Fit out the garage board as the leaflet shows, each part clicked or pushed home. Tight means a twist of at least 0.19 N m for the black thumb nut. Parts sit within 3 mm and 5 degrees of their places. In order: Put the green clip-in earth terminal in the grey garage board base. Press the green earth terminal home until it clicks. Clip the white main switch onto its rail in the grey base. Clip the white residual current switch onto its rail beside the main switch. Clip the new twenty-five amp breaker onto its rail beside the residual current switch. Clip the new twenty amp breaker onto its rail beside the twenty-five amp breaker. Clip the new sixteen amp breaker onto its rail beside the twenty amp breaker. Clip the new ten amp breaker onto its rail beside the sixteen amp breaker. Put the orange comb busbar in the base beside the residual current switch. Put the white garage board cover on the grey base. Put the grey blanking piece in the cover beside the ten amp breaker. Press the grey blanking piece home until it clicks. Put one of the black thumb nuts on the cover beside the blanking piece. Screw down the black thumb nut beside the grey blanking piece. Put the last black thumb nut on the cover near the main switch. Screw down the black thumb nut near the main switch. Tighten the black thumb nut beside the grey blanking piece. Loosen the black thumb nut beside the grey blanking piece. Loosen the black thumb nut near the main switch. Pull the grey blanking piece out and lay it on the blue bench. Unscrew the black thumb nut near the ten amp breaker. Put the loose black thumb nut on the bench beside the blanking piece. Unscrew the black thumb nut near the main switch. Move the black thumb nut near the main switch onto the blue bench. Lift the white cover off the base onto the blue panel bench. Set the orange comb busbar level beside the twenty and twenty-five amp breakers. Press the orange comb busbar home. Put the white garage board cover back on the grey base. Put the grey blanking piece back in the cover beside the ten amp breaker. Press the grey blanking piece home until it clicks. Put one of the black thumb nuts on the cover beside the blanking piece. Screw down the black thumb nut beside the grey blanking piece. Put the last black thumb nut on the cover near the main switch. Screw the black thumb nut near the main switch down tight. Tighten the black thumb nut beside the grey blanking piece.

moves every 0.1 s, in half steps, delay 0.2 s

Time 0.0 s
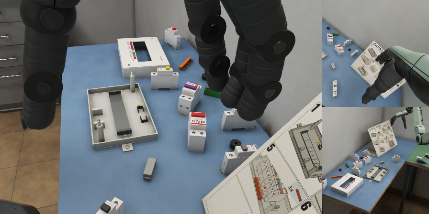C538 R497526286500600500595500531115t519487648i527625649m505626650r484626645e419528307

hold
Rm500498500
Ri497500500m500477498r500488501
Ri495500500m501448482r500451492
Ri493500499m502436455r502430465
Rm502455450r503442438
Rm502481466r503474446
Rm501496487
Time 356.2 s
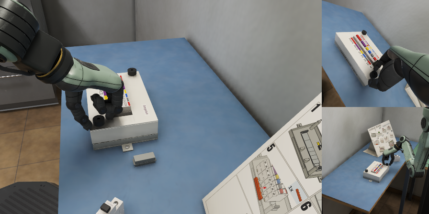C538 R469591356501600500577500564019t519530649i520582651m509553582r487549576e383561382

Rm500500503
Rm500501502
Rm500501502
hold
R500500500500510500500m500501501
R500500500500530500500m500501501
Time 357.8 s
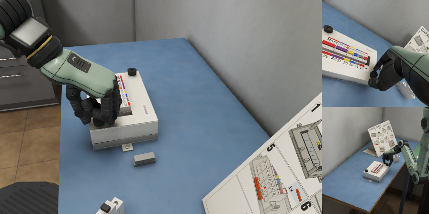C538 R469591356500600500600500492018t519530649i520582651m508552589r487549579e367562394

R500500500500530500500
R500500500500530500500
R500500500500530500500
R500500500498530501500
R500500500498530501500
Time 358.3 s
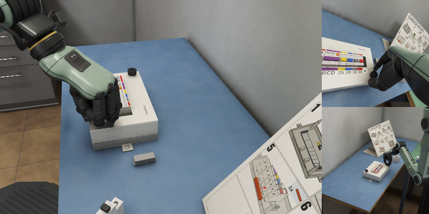C538 R469591356500600500593500462018t519530649i520582651m508552589r487549579e364562395

R500500500500530500500
R500500500500530500500
R500500500500530500500
R500500500500532500500
R500500500500536500500
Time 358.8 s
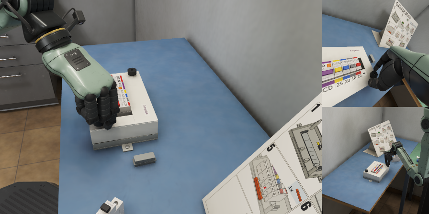C538 R469591356500600500578500437018t519530649i520582651m508552589r487549579e364562394

R500500500500538500500
R500500500500538500500
R500500500500538500500
R501500502498542501500
R501500502500544503500
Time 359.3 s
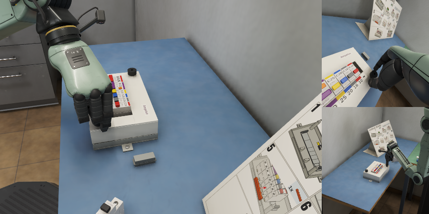C538 R468591356501600500551499414018t519530649i520582651m508552589r487549579e368562393

R501500502501544502500
R500500500500540500500
R500500500500524500500
R500500500
hold
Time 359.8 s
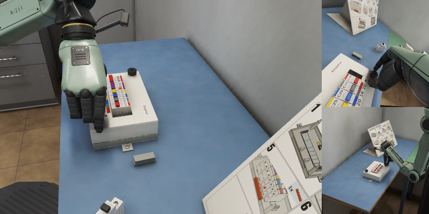C538 R469591356501600500517500401018t519530649i520582651m508552589r487549579e377562392

hold
hold
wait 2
Rt500504500i501494500
Rt500505500i501493500
Rt500505500i501492500
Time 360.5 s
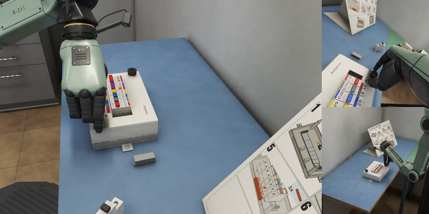C538 R469591356500600500517500401016t520531649i520581651m508552589r487549579e378562392

Rt500505500i501493500
Rt500500499i500496499
R500500500t500503499i501493498m500500499
Rt500507498i501490497m500500497r500500497
Rt501510497i502487496m500500496
Rm500500496r500500496
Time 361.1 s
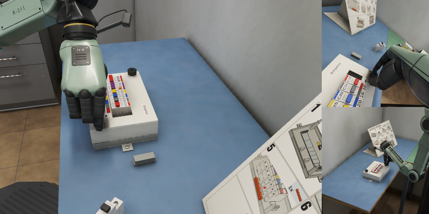C538 R469591356500600500517500401010t520535649i521575651m508552588r487549579e378562392

Rm500500496r500500497
Rm500500496r500500497
Rm500500496r500500497
R500498500m500500496r500501497
hold
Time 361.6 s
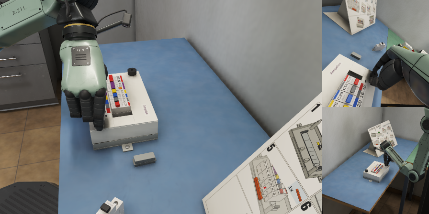C538 R469592356500600500517500401009t520535648i521575650m508553582r487549573e378562392

Rt501510498m500500497r500501497
hold
Rm500501497r500501497
hold
hold
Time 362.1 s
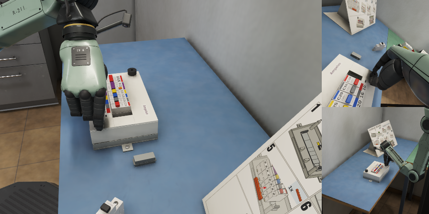C538 R469591356500600500517500401009t520535648i521574650m508553577r487550569e378562392

R498498501500490500500
R498500501500472500500
R500500500500460500500
R500498500500456500500
R498498501500456500500
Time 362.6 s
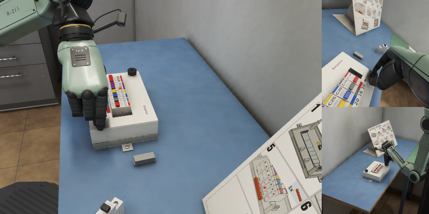C538 R469591356500600500534500406010t520535648i521574650m508554576r487551568e373562392

R498500501500458500500
R500500500499462498500
R500498500500464497500
R500498500502464499500
R500500500500464500500
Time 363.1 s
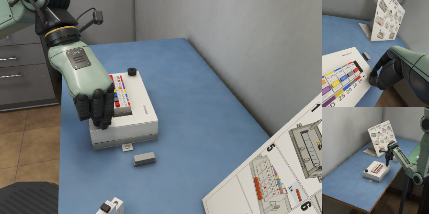C538 R469591356500600500567500426010t520535648i521574650m508554576r487551568e366562394

R500500500500466500500
R500498500500468500500
R498498501500468500500
R500500500502468499500
R500500500502470499500
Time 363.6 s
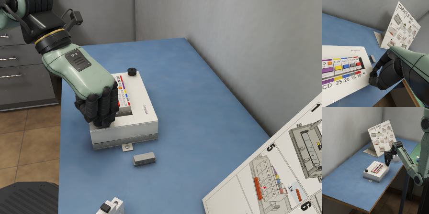C538 R469591356500600499587500452010t520535648i521574650m508554576r487551568e364562395

R498498501500470500500
R500498500500470500500
R500500500500470500500
R498500501500470500500
R498498501500466500500t499510498i502489497r500501500
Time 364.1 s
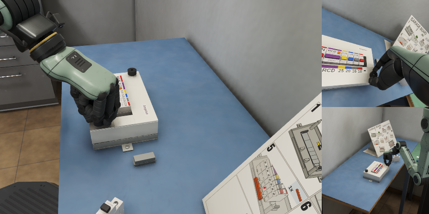C538 R469591356500600500598500479010t520535648i521574650m508554576r487551568e366562395

R500500500500462500500
R500500500500462500500
R500498500500462500500
R500500500500462500500
R500500500501458502500
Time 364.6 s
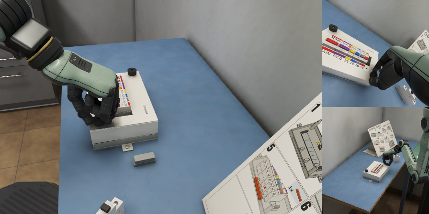C538 R469591356501600499599499514010t519535649i521574650m508554576r487552568e371562392

R500500500501454502500
R500500500500450500500
R500500500500450500500
R500500500501458502500
R500500500501478502500
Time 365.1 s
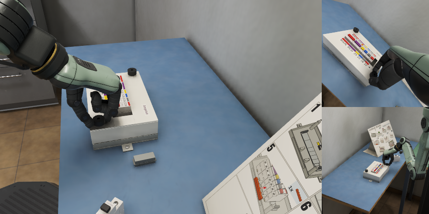C538 R469591356501600499583500555010t519535649i521574650m508554576r487552568e380561384

hold
hold
R500500500500500500500
R500498500
Rt501510497
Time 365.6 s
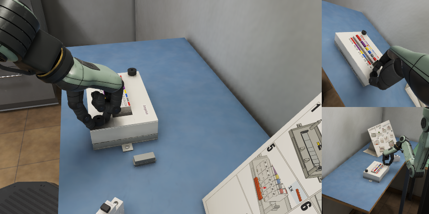C538 R469591356501600500577500563010t519535649i521574650m508554576r487552568e383561382

hold
R500496500
hold
R500500500
hold
hold
hold
hold
hold
hold
Rt502511498
hold
Rt501510498
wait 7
Rt501507498i501493498
Rt500502500i500498500
Rt500499500i500501500
hold
Rt500499500i500501500
Rt500499500
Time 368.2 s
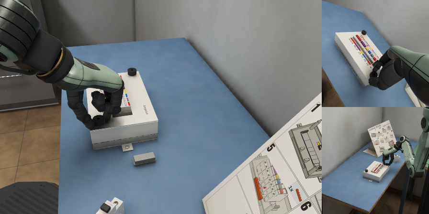C538 R469591356501600500577500563013t519533649i521576651m508554576r487552568e383561382

Rt500496500i499504500
Rt500495500i499506500m500499505r500498504
Rt500497500i499505499r500499506
Rt500500499m500497506r500499506
Rt500502500m500500507r500499507
hold
Rm499502504r500499504
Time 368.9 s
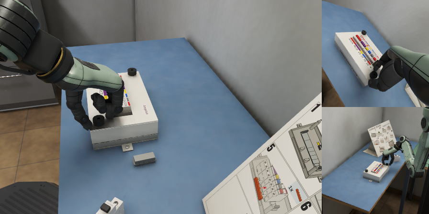C538 R469591356501600500577500563018t519529648i520582650m508551582r487550574e383561382

Rm499500503
Rm500500503
Rm500500502r500500501
hold
R500500500500506500500
R500500500500526500500
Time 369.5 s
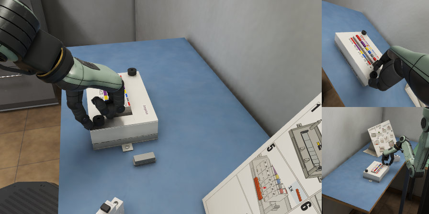C538 R469591356501600500577500563018t519531649i520582650m508552589r487549580e383561382

R500500500500542500500
R498500501500548500500
R498500501500548500500
R497500500499546498500
R497500500499544498500
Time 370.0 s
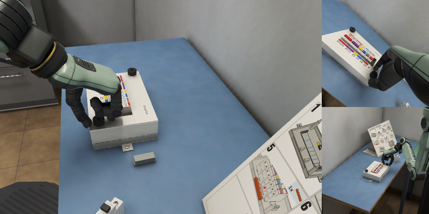C538 R469591356500600500595500532018t519531649i520582650m508552589r487549580e375562389

R498500501500542500500
R500500500500540500500
R500500500499536498500
R498500501500532500500
R500500500500532500500
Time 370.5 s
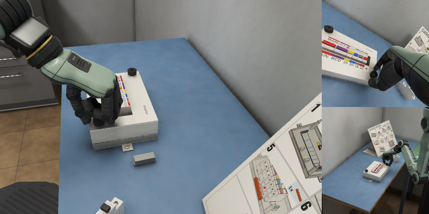C538 R468591356500600500600500493018t519531649i520582650m508552589r487549580e367562394

R500500500500532500500
R500500500500530500500
R500500500499522498500
R500500500497510500500
hold
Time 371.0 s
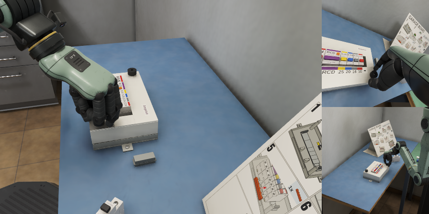C538 R469591356501600500594499466018t519531649i520582650m508552589r487549580e364562395

R500500500500500500500
hold
R500500500
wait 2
Rt500503500i500499500
Rt500506500i500496500
hold
Rt500505500i500496500
Rt500500499i500496500
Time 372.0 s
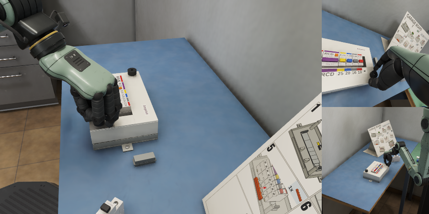C538 R469591356500600499593499465013t519534649i520580650m508552589r487549580e364562395

Ri501496500
Rt500501500i500499500
Rt500506499i500497499r500500499
Rt501510498i501493498m500500497r500500496
Rt501511497i501491497m500500496
Rr500500496
Rm500500496r500500497
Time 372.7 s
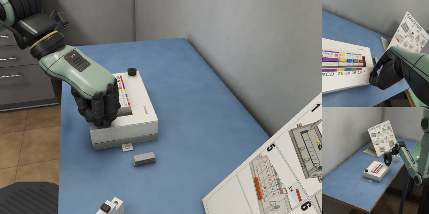C538 R468591356500600499593499465009t520537648i521577650m508553588r487549577e364562395

Rm500500496r500500497
Rm500500496r500501497
Rm500500496r500501497
hold
Rm500500497r500501497
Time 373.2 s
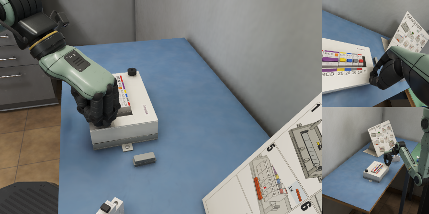C538 R468591356500600499593499465008t520537648i521576649m508553581r487549572e364562395

Rm500500497r500501497
hold
Rm500501498r500501498
hold
hold
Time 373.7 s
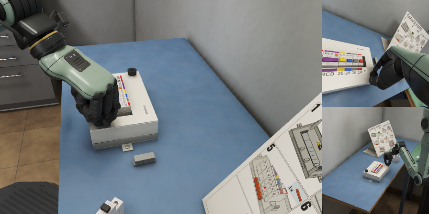C538 R468591356500600499593499465009t520537648i521576649m508553576r487551567e364562395

R501500502500492500500
R500500500500478500500
R500500500500470500500
R500500500500468500500
R500498500501468502500
R500498500501468502500
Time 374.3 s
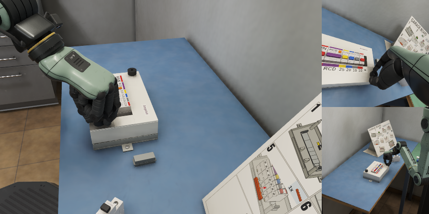C538 R468591356500600499598499481009t520537648i521576649m508554576r487551567e366562395

R500500500500464500500
R500500500500460500500
R500500500500458500500
R502500499500456500500
R502500499501454502500
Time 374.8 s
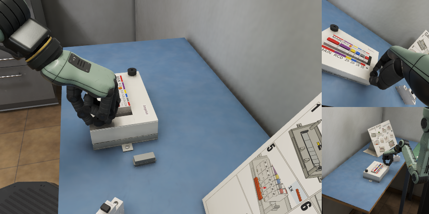C538 R468591356500600499599500516009t520537648i521577649m508554576r487551567e372562391

R501498502501452502500
R500498500500452500500
R500500500500456500500
R500500500501472502500
hold
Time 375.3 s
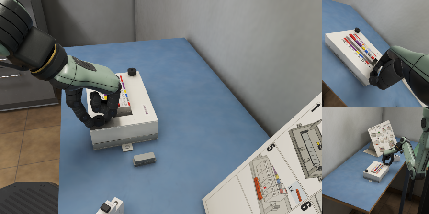C538 R468591356501600499582500557009t520537648i521576649m508554576r487551567e382561383

hold
R500500500500500500500
hold
R500498500
hold
R500496500
hold
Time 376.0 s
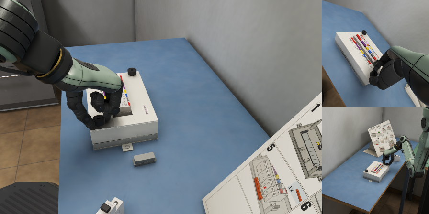C538 R468591356500600500577500564009t520537648i521577649m508554576r487551567e383561382

R500500500
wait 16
Rt500506499i501495499
Rt500501500i500499500
R500500500t500499500i500501500
hold
Rt500499500i500501500
Rt500499500i500501500
Rt500497500i500502500
Rt500498500
Rt500497500m500499504r500499504
Ri500501500m500498508r500498506
Rt500498500m500498509r500499506
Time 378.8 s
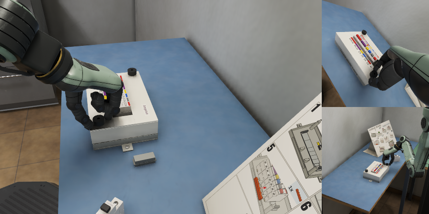C538 R469591356500600500577500564015t520533649i521580650m508553577r487551568e383561382

Ri500501500m500500506r500499507
Rm500501505r500499506
Rm500500503r500499505
Rm500500503
hold
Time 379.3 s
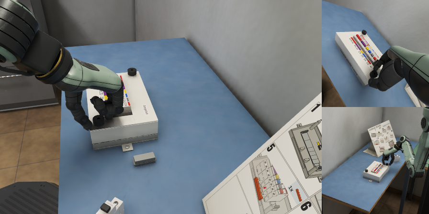C538 R469591356500600500577500564017t520531649i521582650m508552588r487549578e383561382

R500500500500508500500
R500500500500528500500
R498500501500544500500
R500500503500550500500
R500500503500548500500i499500500
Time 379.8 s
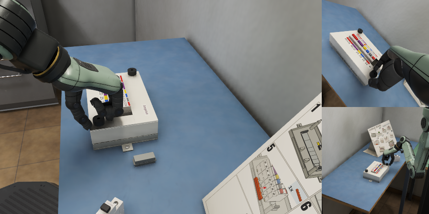C538 R469591356500600500588500548017t520531649i521582650m508552589r487549579e379561385

R500500500499546498500
R500500500499544498500
R500500503500542500500
R500500503500540500500
R500500500499536498500
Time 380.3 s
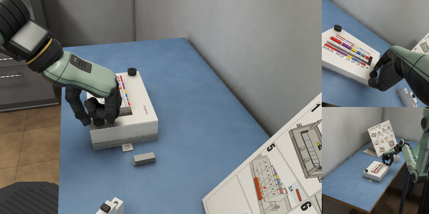C538 R469591356500600500600500506017t520531649i520582650m508552589r487549579e370562392

R500500500499532498500
R500500500500532500500
R500500500500532500500
R500500500500532500500
R500500500500530500500
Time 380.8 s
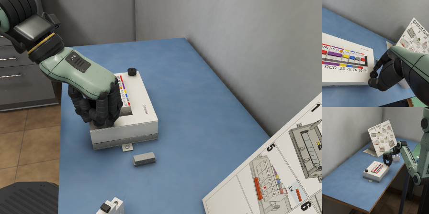C538 R469591356500600500596500473017t520531649i520582650m508552589r487549579e365562395

R500500500498530501500
R500500500498530501500
R500500500500530500500
R500500500500530500500
R501500502500530500500
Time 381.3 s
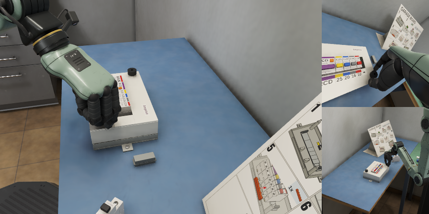C538 R469591356500600500584500446017t520531649i520582650m508552589r487549579e364562395

R501500502500532500500
R500500500500536500500
R500500500500538500500
R500500500500538500500
R500500500498538501500
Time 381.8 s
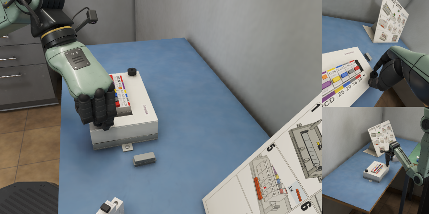C538 R469591356501600500562500422017t520531649i520582650m508552589r487549579e366562393

R500500500498542501500
R501500502501544502500
R501500502501544502500
R500500500500538500500
R500498500500522500500
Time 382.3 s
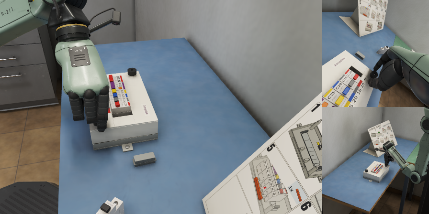C538 R469591356500600500526500403017t520531649i520582650m508552589r487549579e375562392

hold
R500500500
hold
hold
hold
hold
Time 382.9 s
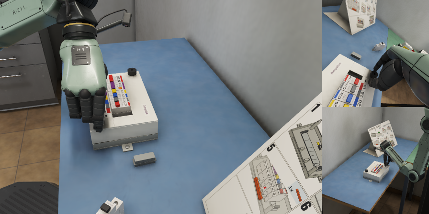C538 R469591356500600500517500401017t520531649i520582650m508552589r487549579e378562392

Rt500502500i500499500
Rt500505500i501496500
hold
Rt499504500i500496500
Rt500504500i500496500
Rt500499500i500496500
Rt500501500i500499500
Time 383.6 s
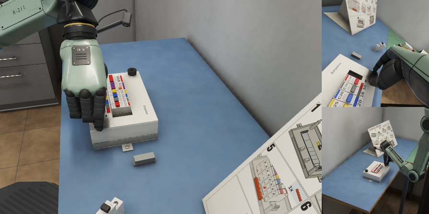C538 R469591356500600500517500401010t520535649i521578650m508552589r487549579e378562392

Rt500505499i500495499m500500499r500500499
Rt500510497i501492497m500500496r500500496
Rt501510497i502491497
Rt501511497i502490497m500500496r500500496
Rm500500496r500500497
Rm500500496r500500497
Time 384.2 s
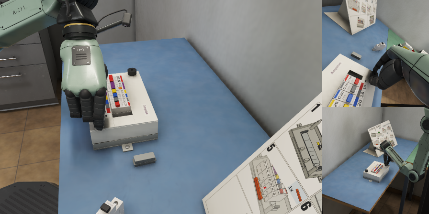C538 R469591356500600500517500401008t520537648i521576650m508552585r487549575e378562392

Rm500500496r500501497
hold
Rm500500496r500501497
hold
Rm500501497r500501497
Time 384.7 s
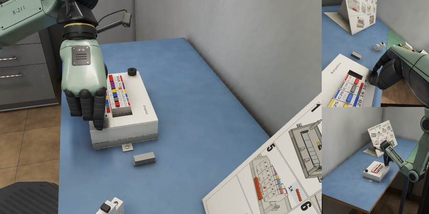C538 R469591356500600500517500401008t520537648i521576650m508552579r487550571e378562392

hold
R500500500500488500500
R500500500500470500500
R500498500500460500500
R499498498500456500500
